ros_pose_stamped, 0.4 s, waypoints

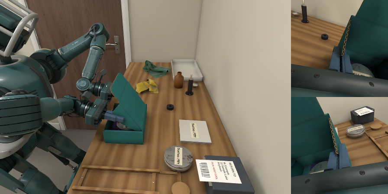R 486 -85 120, 97 -6 -24, -7 -100 -4, 2. L 483 93 118, 97 4 -25, 6 -100 4, 2. Base. Camera 635 -630 539, -8 86 -50, 100 8 -2
right_pose: {position: {x: 0.4859, y: -0.0851, z: 0.1199}, orientation: {x: 0.785, y: -0.041, z: 0.618, w: 0.005}}
right_gripper: {position: 0.0025}
left_pose: {position: {x: 0.4834, y: 0.0933, z: 0.1182}, orientation: {x: -0.789, y: -0.033, z: -0.613, w: 0.003}}
left_gripper: {position: 0.0024}
base: {forward: 0.0000, left: 0.0000, turn_left: 0.000}

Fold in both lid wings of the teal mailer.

right_pose: {position: {x: 0.4779, y: -0.0840, z: 0.1067}, orientation: {x: 0.741, y: -0.041, z: 0.670, w: 0.003}}
right_gripper: {position: 0.0036}
left_pose: {position: {x: 0.4755, y: 0.0930, z: 0.1036}, orientation: {x: -0.746, y: -0.035, z: -0.665, w: 0.002}}
left_gripper: {position: 0.0035}
base: {forward: -0.0001, left: 0.0000, turn_left: 0.000}
